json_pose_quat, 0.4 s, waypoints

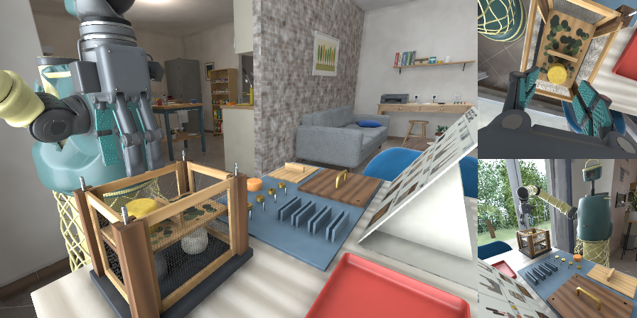R 665 -347 236, 1 0 -100, 98 -18 1, 72. Base. Camera 970 -546 328, -49 82 -29, 86 50 -3
{"arm": {"position": [0.665, -0.347, 0.236], "rotation": [0.004, 0.767, 0.642, 0.001], "gripper": 0.072}, "base": [0.000, 0.000, 0.000]}

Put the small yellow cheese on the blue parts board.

{"arm": {"position": [0.665, -0.347, 0.206], "rotation": [0.006, 0.770, 0.638, 0.002], "gripper": 0.069}, "base": [0.001, 0.000, 0.000]}
